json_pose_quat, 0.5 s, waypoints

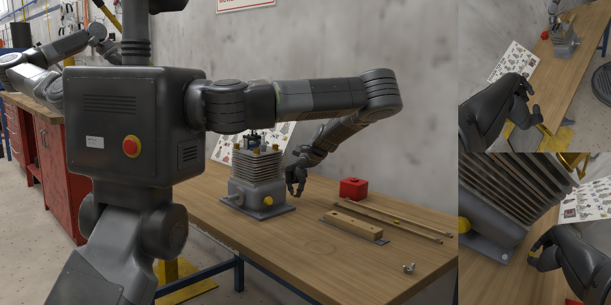R 473 -247 799, -1 -1 -100, 47 88 -1, 3, tips 15 34 125, 16 58 126, 7 45 64, -10 41 57, -22 41 51. L 412 362 1113, 0 0 -100, -50 87 1, 12, tips 17 -28 106, 17 -67 108, 6 -43 74, -10 -40 66, -21 -39 59. Base. Camera -688 -572 1233, 87 42 -24, 43 -90 -1
{"right": {"position": [0.473, -0.247, 0.799], "rotation": [0.002, -0.245, -0.970, 0.003], "gripper": 0.003, "thumb": [0.015, 0.034, 0.125], "index": [0.016, 0.058, 0.126], "middle": [0.007, 0.045, 0.064], "ring": [-0.010, 0.041, 0.057], "little": [-0.022, 0.041, 0.051]}, "left": {"position": [0.412, 0.362, 1.113], "rotation": [0.001, 0.258, -0.966, -0.003], "gripper": 0.012, "thumb": [0.017, -0.028, 0.106], "index": [0.017, -0.067, 0.108], "middle": [0.006, -0.043, 0.074], "ring": [-0.010, -0.040, 0.066], "little": [-0.021, -0.039, 0.059]}, "base": [0.000, 0.000, 0.000]}

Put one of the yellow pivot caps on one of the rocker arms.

{"right": {"position": [0.468, -0.234, 0.915], "rotation": [0.000, -0.223, -0.975, 0.003], "gripper": 0.001, "thumb": [0.017, 0.045, 0.122], "index": [0.017, 0.049, 0.123], "middle": [0.007, 0.045, 0.062], "ring": [-0.011, 0.042, 0.057], "little": [-0.021, 0.041, 0.051]}, "left": {"index": [0.017, -0.066, 0.108], "middle": [0.006, -0.043, 0.073], "ring": [-0.010, -0.041, 0.065], "little": [-0.021, -0.040, 0.059]}}
